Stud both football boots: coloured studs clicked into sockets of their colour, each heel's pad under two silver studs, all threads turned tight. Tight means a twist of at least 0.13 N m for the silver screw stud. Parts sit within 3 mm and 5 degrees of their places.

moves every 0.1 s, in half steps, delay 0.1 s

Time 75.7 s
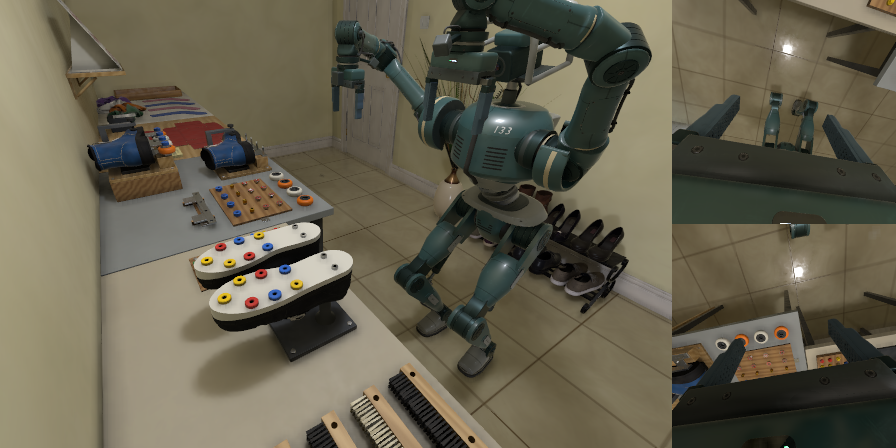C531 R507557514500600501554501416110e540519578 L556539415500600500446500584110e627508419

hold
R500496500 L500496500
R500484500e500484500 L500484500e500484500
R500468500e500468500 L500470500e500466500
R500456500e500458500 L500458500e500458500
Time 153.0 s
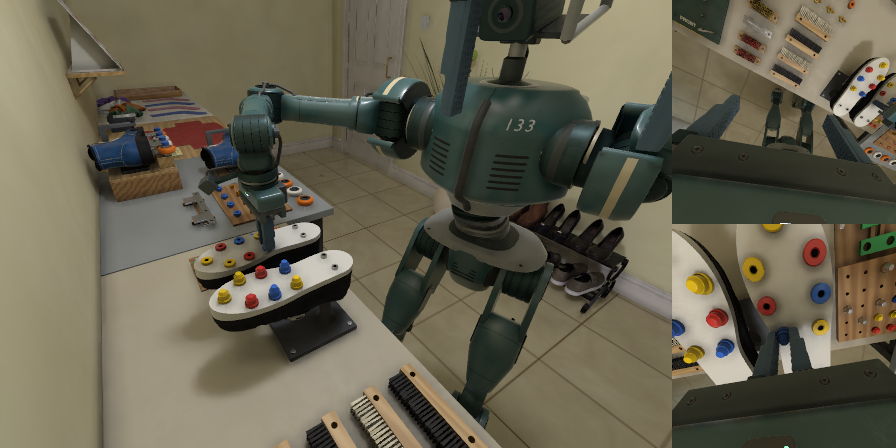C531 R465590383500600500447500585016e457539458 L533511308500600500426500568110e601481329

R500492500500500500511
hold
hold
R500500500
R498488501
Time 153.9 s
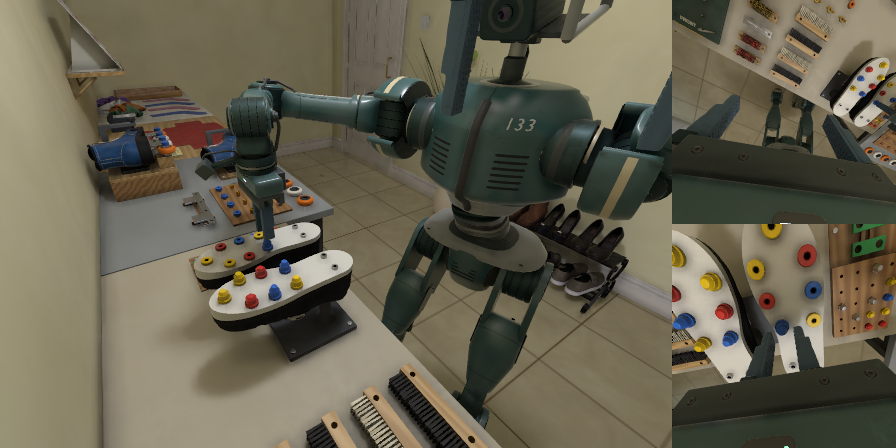C531 R464582387500600500447500585027e458536464 L533511308500600500426500568110e601481329

R479504601
R481516600
R479526599
R478536594
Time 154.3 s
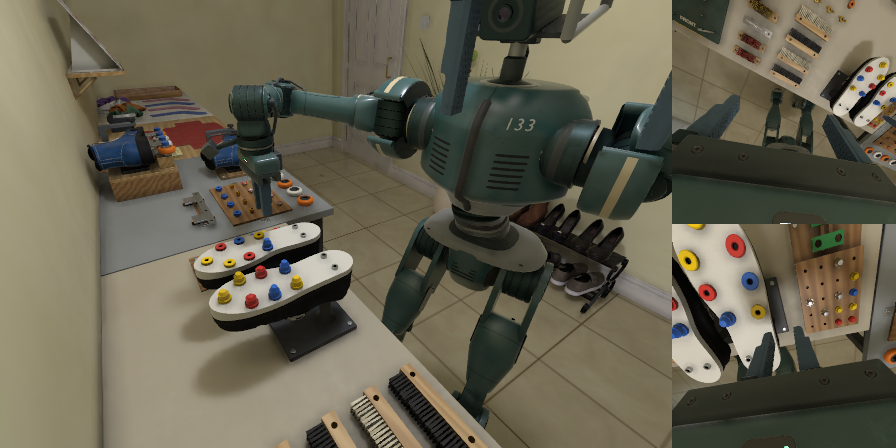C531 R460584409500600500447500585027e465541486 L533511308500600500426500568110e601481329

R480546590
R483558583500500500500
R484568575
R486576561
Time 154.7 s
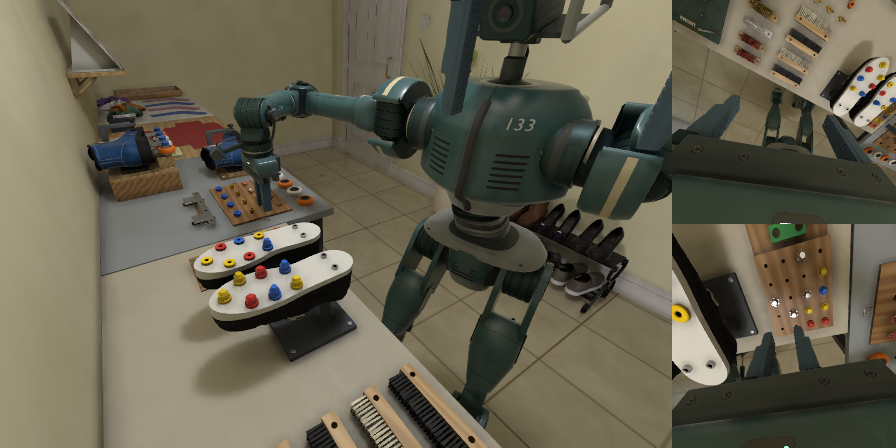C531 R455595428500600500447500585027e477544502 L533511308500600500426500568110e601481329

R489584546
R492580529
R495566516
R498546507
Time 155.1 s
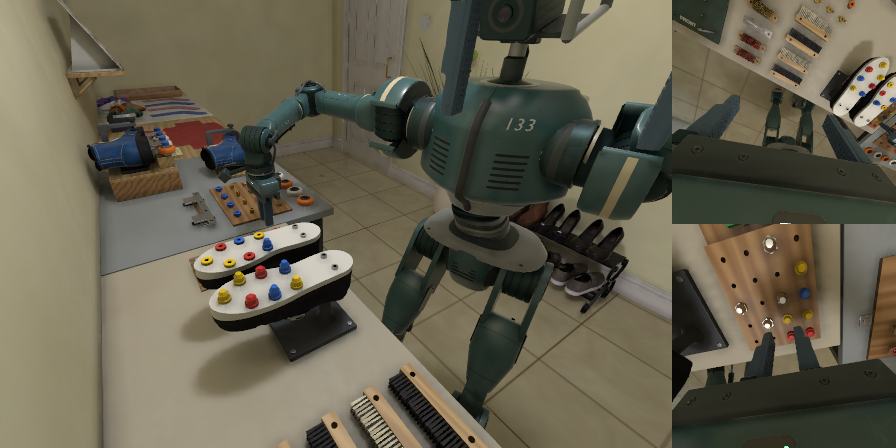C531 R453613437500600500446500584027e481543506 L533511308500600500426500568110e601481329

R501530502
R500514500
R500504500
hold
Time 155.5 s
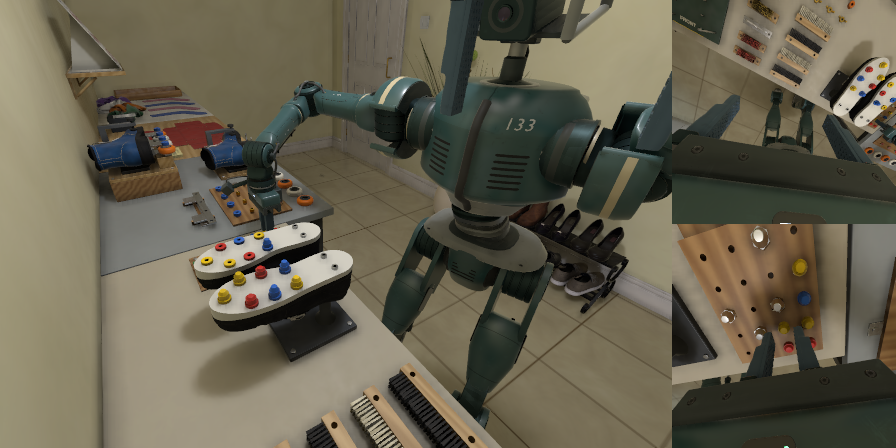C531 R453618438500600500446500584027e480544505 L533511308500600500426500568110e601481329

hold
R500516500
R500530500
R502530499
R500522500
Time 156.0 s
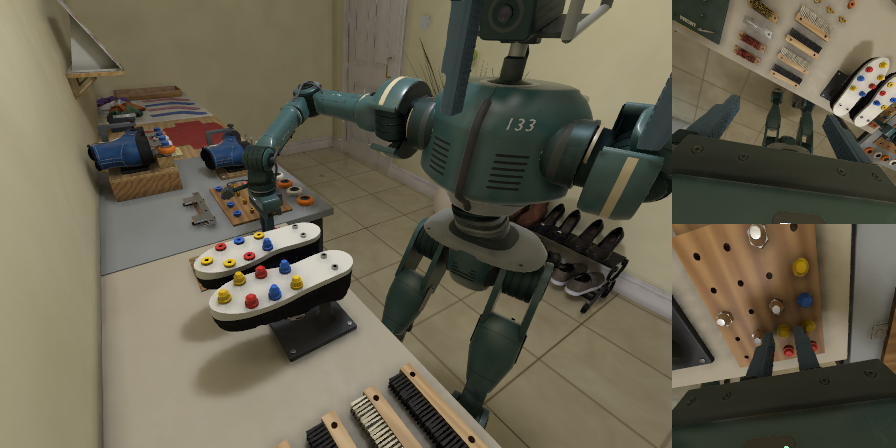C531 R453622438500600500446500584027e479544504 L533511308500600500426500568110e601481329

R500512500
R500504500
hold
hold
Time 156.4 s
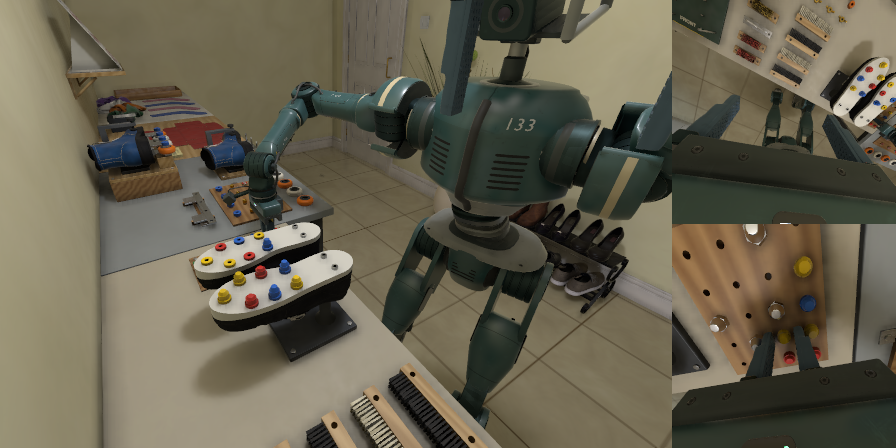C531 R453625438500600500446500584027e479544504 L533511308500600500426500568110e601481329

R500500500500500500474
hold
hold
hold
hold
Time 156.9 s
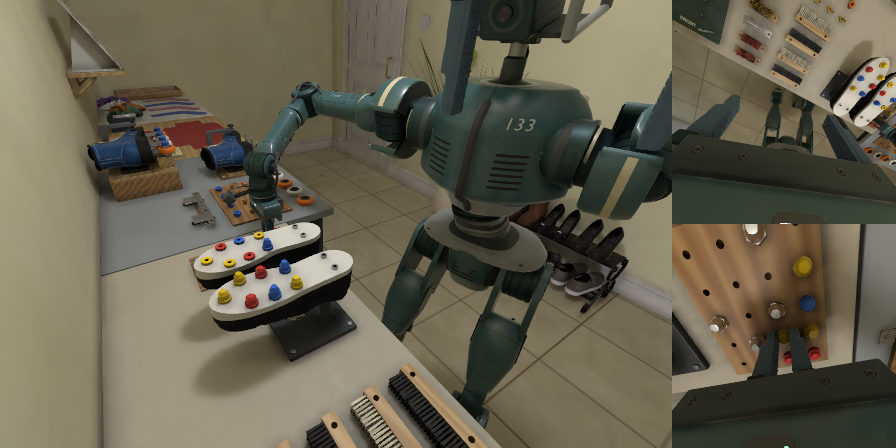C531 R453625438500600500446500584015e479544504 L533511308500600500426500568110e601481329

hold
R500484500
R500460500e511504512
R500434497e515506514 Le500498503
R501412492
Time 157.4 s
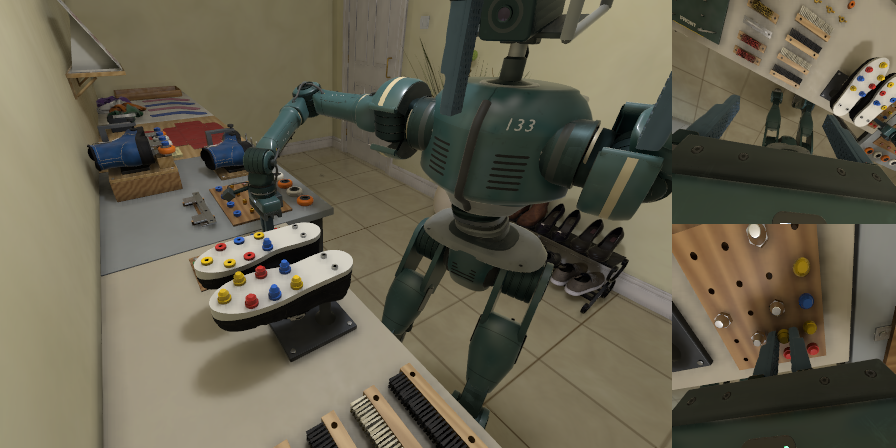C531 R453619438500600500446500584015e481545506 L533512308500600500426500568110e601481330

R504402479
R506402465
R507408447
R508418431
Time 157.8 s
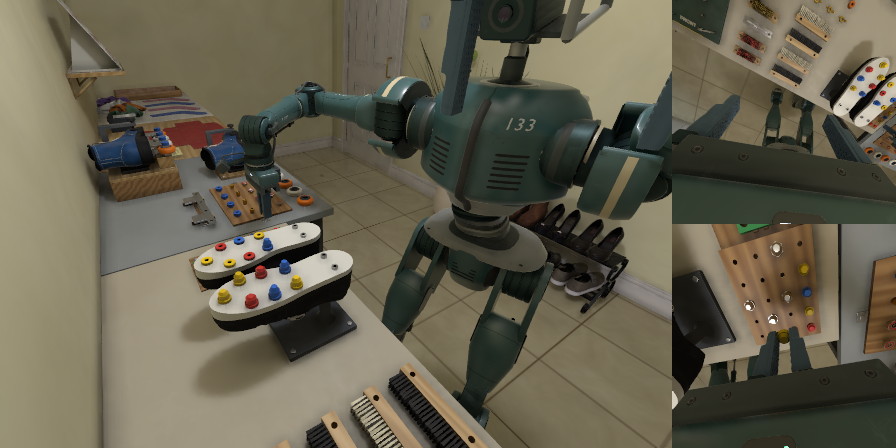C531 R454597432499600500447500585015e477544502 L533511308500600500426500568110e601481330

R510434417
R512448406
R512462400
R512478403e456478408
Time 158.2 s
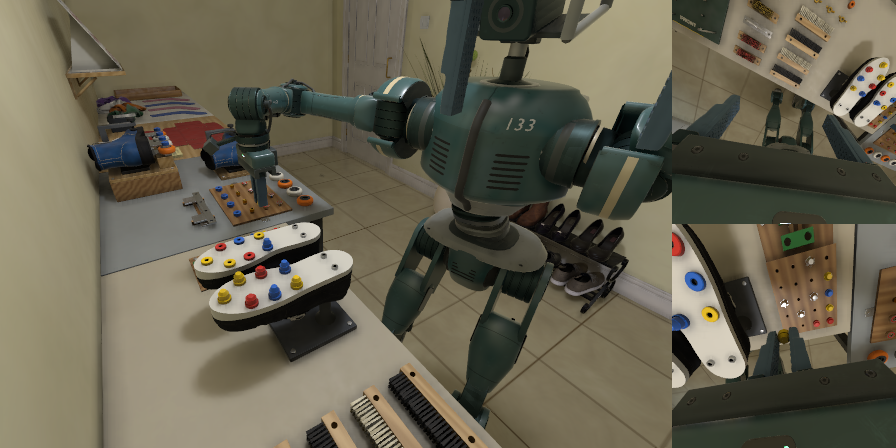C531 R456583413500600500447500585015e464540484 L533511308500600500426500568110e601481330

R510492414e468478421
R510502430
R505510451
R502512473
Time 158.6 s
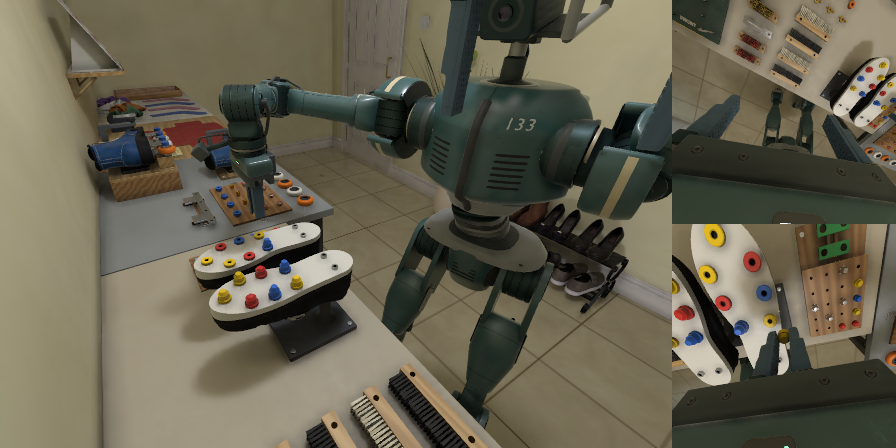C531 R459582397500600500447500585015e459537471 L533511308500600500426500568110e601481330

R502510489
hold
hold
hold
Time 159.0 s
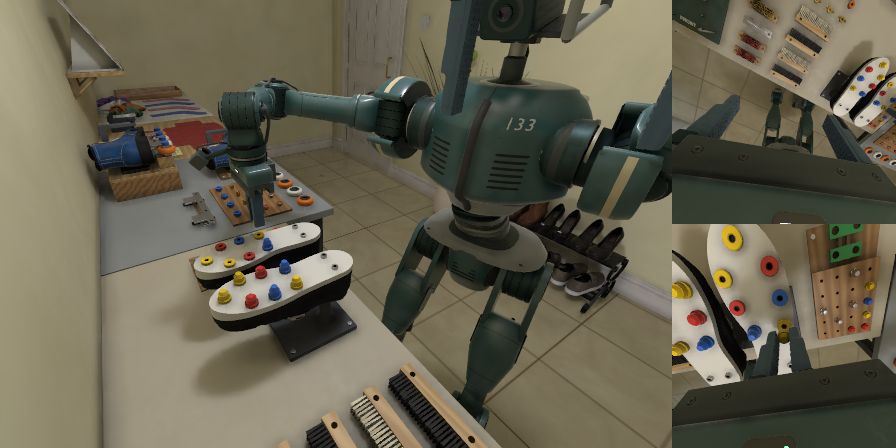C531 R459584393500600500447500585015e458537468 L533511308500600500426500568110e601481330

R500516500
R500528500
R498528501
R498522501
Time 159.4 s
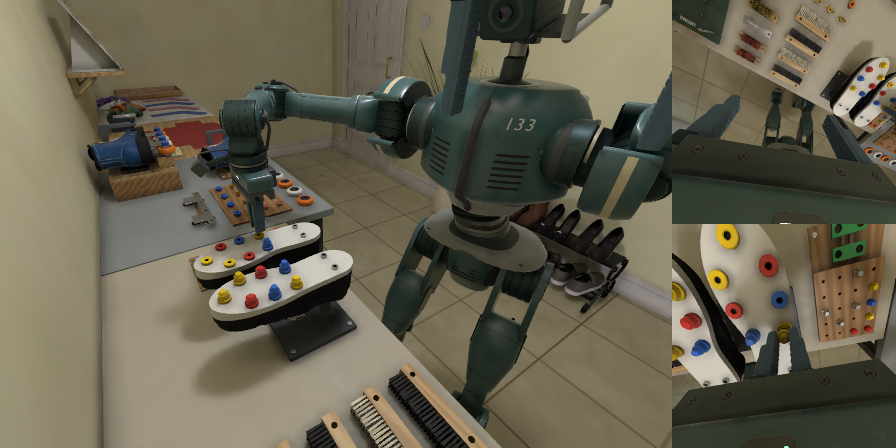C531 R459588393500600500447500585015e458539468 L533511308500600500426500568110e601481330

R500524500
R500526500
R500530500
R498534501
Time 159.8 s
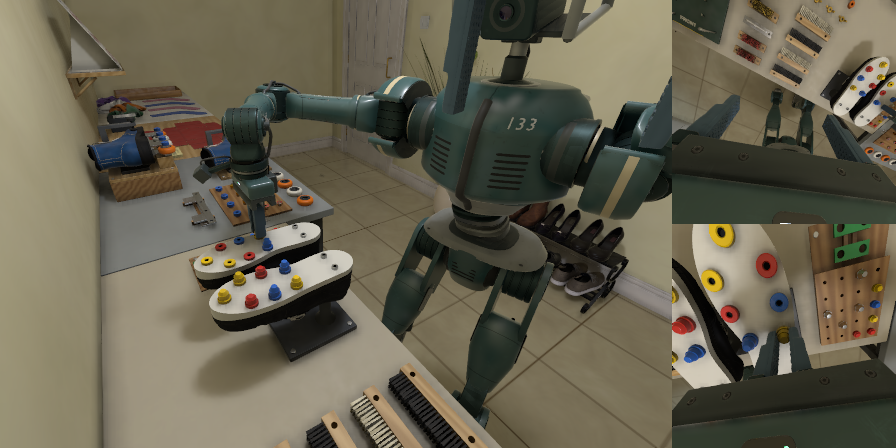C531 R459590393499600499447500585015e458540468 L533511308499600500426500568110e601480330

R500526500502500496500
R500514500
R500504500
R500496500
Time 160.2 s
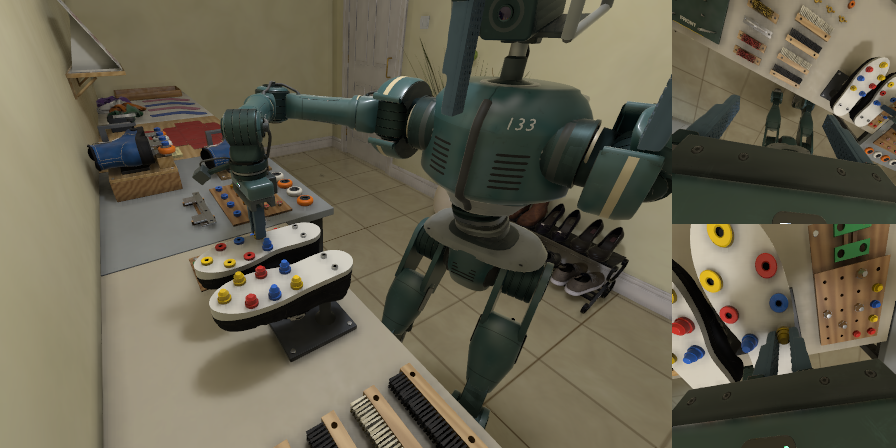C531 R459590393500600500447500585016e458540468 L533512308500600500426500568110e601481330

R500494500
hold
hold
R500494500500500500511
hold
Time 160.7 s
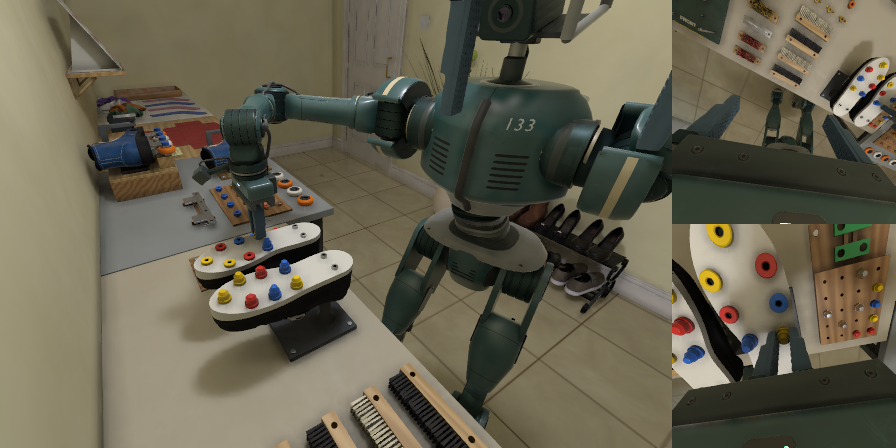C531 R459590393500600500447500585016e458540468 L533511308500600500426500568110e601481330

hold
hold
R500488500
R500466500
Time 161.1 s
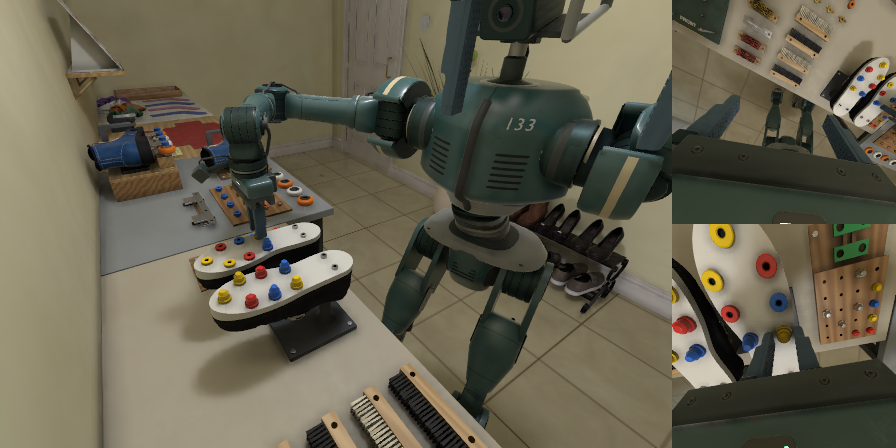C531 R459589393500600500447500585027e458540468 L533511308500600500426500568110e601481330

R502458519
R503468553
R503488580
R503508590
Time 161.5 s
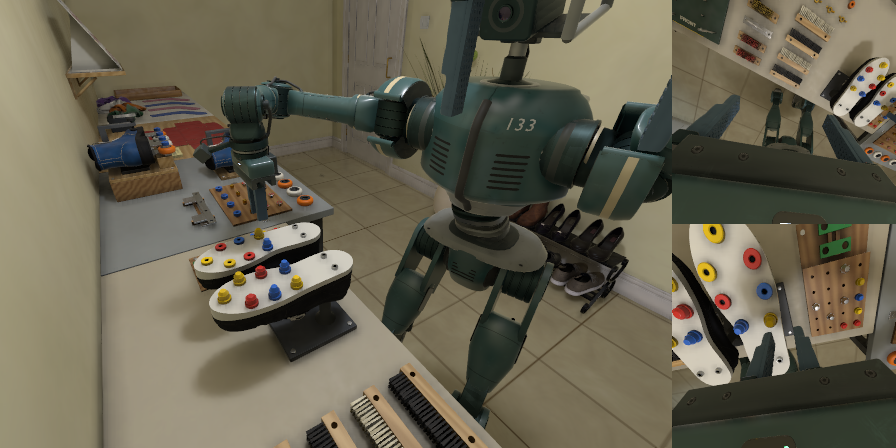C531 R459582401500600500447500585027e460538473 L533511308500600500426500568110e601481330

R503524590
R503534590
R502542586
R504550582
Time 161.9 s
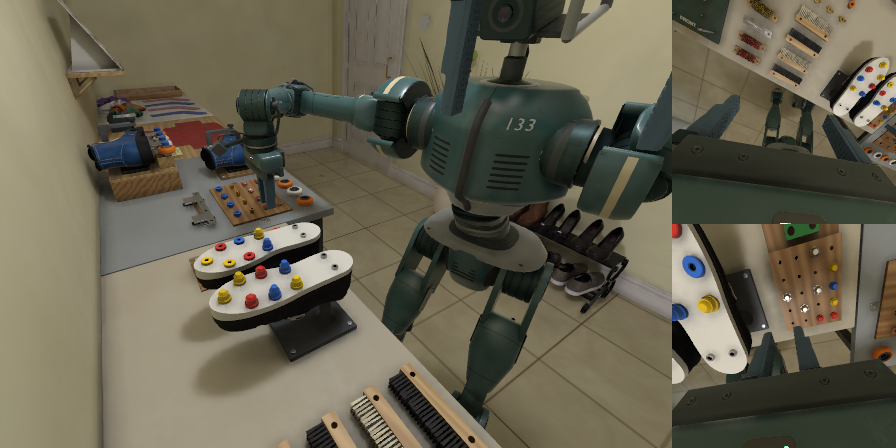C531 R460589423500600500447500585027e472543497 L533511308500600500426500568110e601481330

R504558575
R502566566500500500500e558510554
R501574557e550510543 Le498502501
R501578544
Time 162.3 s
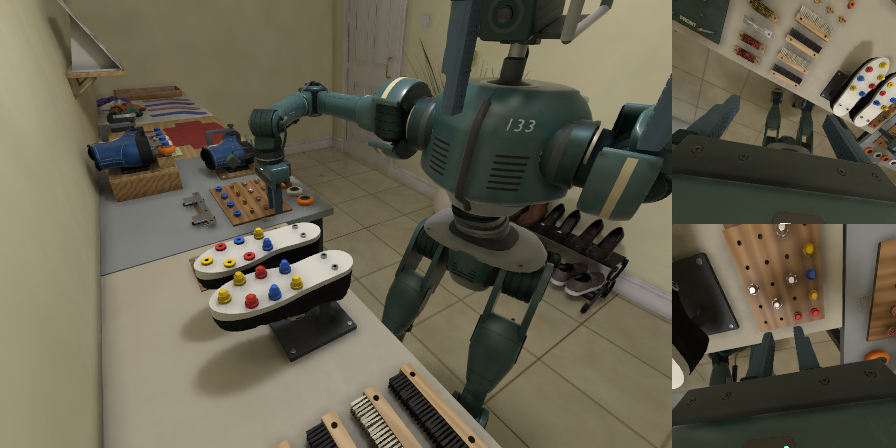C531 R460603438500600500447500585027e485545509 L533511308500600500426500568110e601481330

R500570530
R500560517
R500544507
R501528502
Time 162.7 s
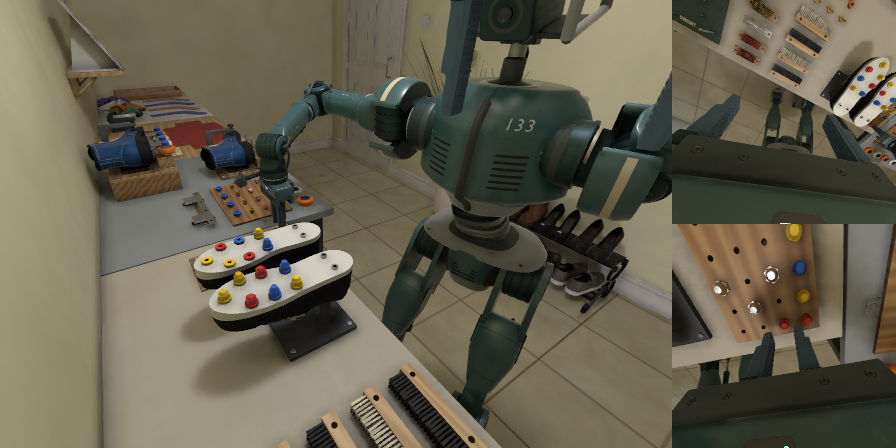C531 R461617443500600500446500584027e487544511 L533511308500600500426500568110e601481330

R500514500
hold
hold
hold
R500514500
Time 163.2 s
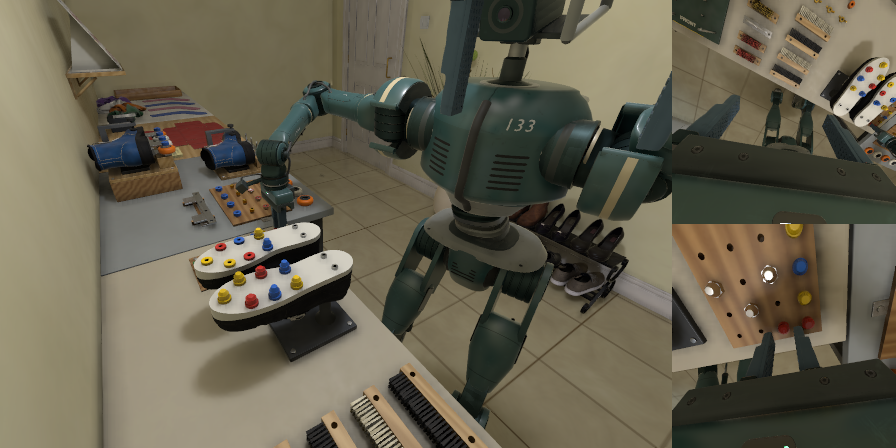C531 R461619443500600500446500584027e486544511 L533511308500600500426500568110e601481330

R500528500
R498528501
R500520500
R500510500
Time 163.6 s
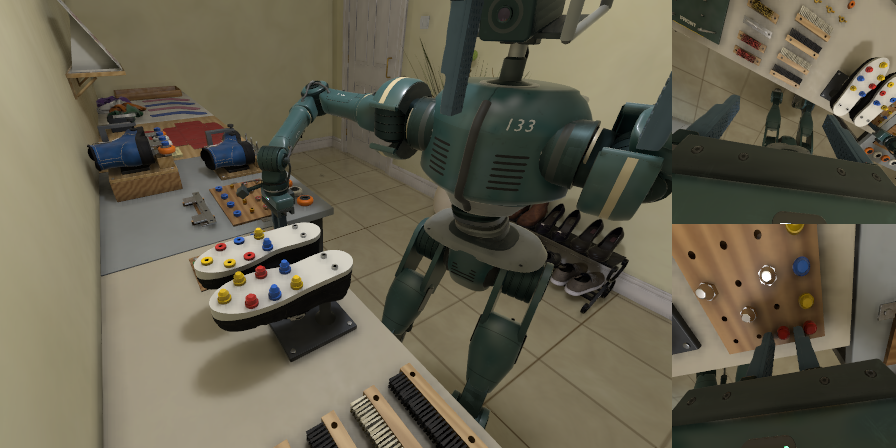C531 R461624443500600500446500584027e485544509 L533511308500600500426500568110e601481330

R500504500
hold
hold
R500500500500500500474
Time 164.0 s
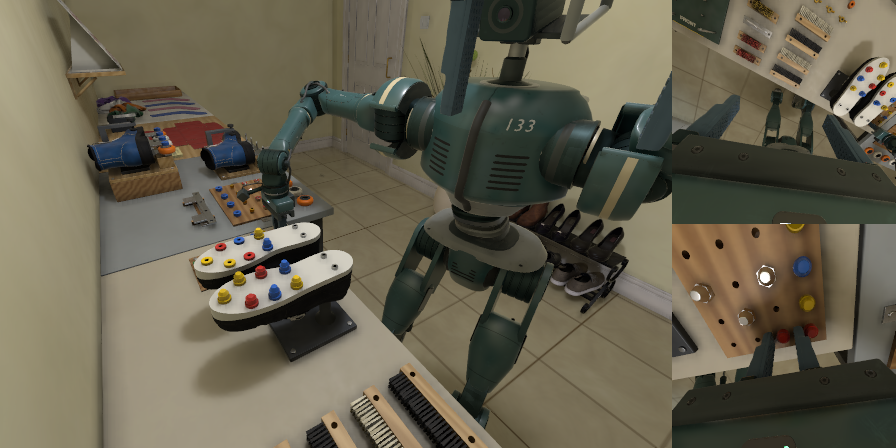C531 R461624443500600500446500584027e484544509 L533511308500600500426500568110e601481330

hold
hold
hold
R500496500
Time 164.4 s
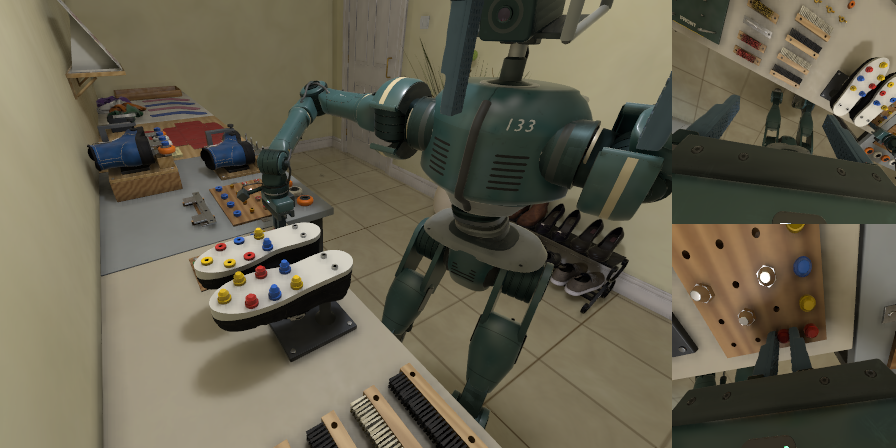C531 R461624443500600500446500584015e484544509 L533511308500600500426500568110e601481330

R500474500
R499446498
R501422494e517504510
R500408487e506510505
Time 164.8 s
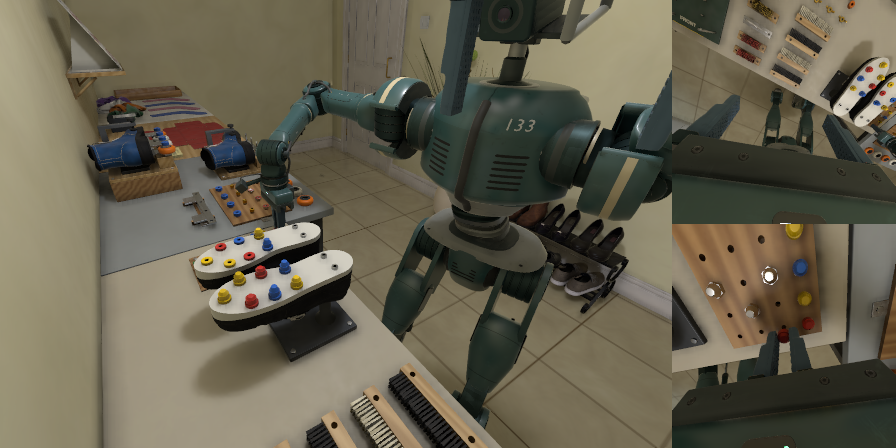C531 R461614442500600500447500585015e487544511 L533511308500600500426500568110e601481330

R498404474500500500500
R499406458
R498412441
R497422427
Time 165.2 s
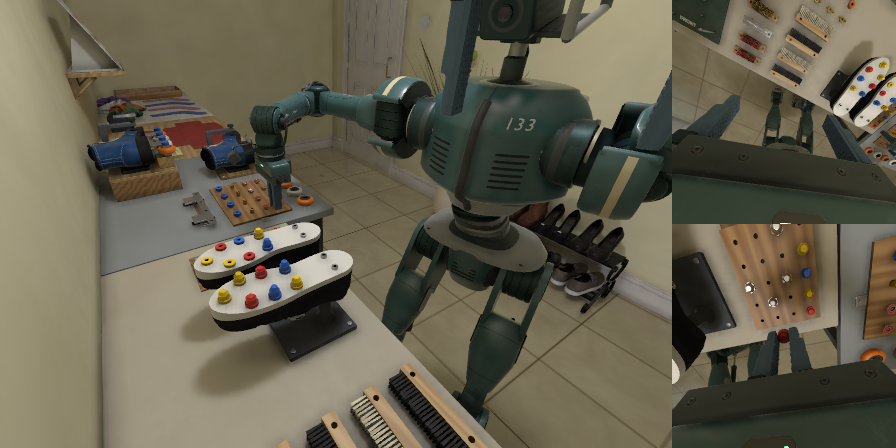C531 R460595436500600500447500585015e484545509 L533511308500600500426500568110e601481330

R496438415
R496452405
R495466398
R494476396
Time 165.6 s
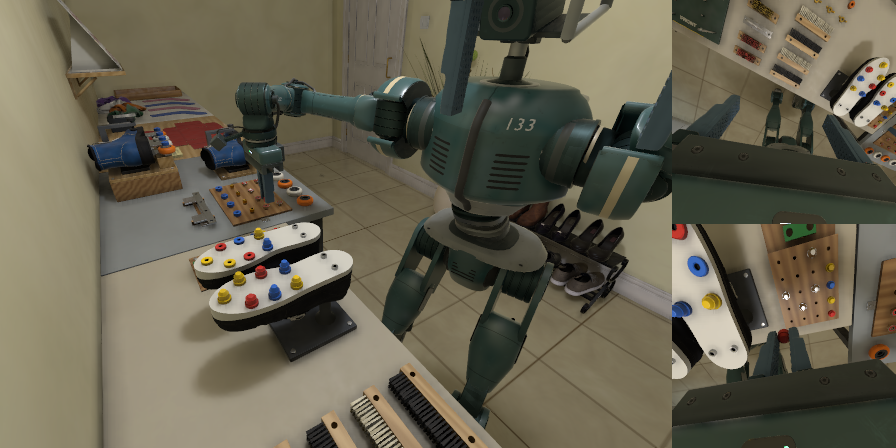C531 R460582413500600500447500585015e466540487 L533511308500600500426500568110e601480330

R496486395e456478403
R496494395e465478398
R495502398e474486402
R494508406e482492410
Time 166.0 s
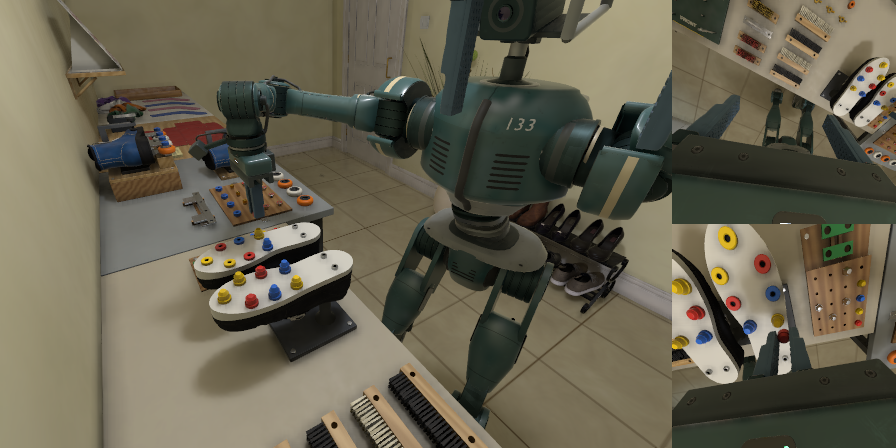C531 R459580390500600500447500585015e458536464 L533511308500600500426500568110e601480330

R495512424
R498514441
R499512463
R498508481
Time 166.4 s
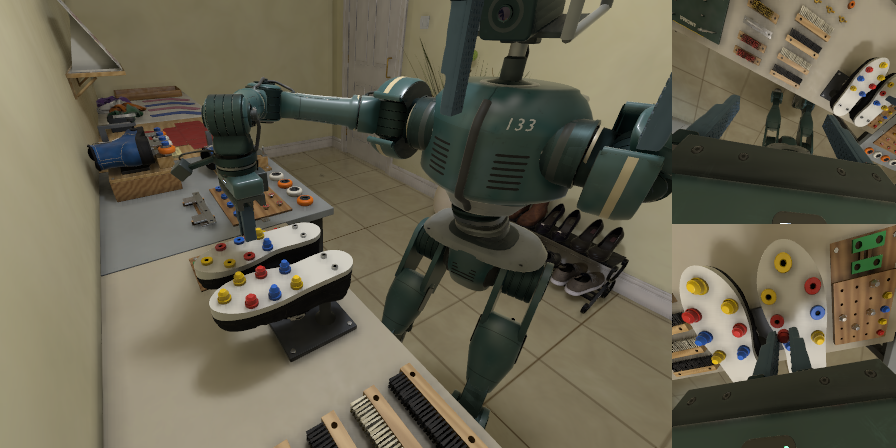C531 R458583376500600500447500585015e456536451 L533511308500600500426500568110e601481330

R498504494
R499502498
hold
hold
R502514499
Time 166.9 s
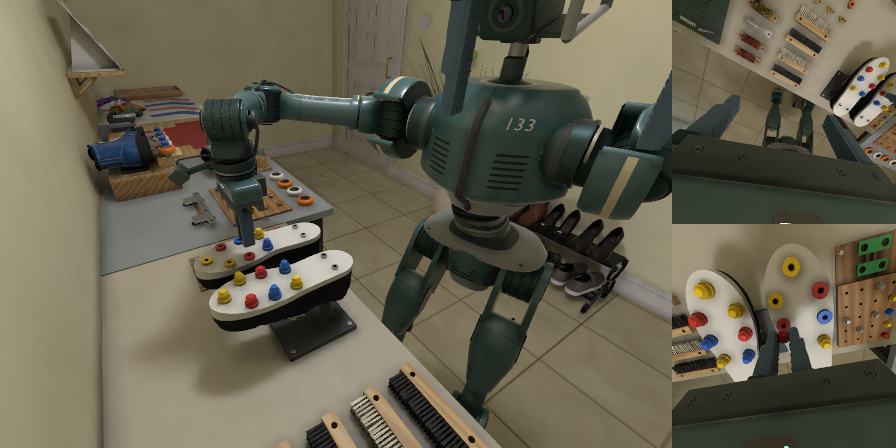C531 R458583375500600500447500585015e456536451 L533511308500600500426500568110e601481330

R502528499
R501530502
R500522500
R500524500
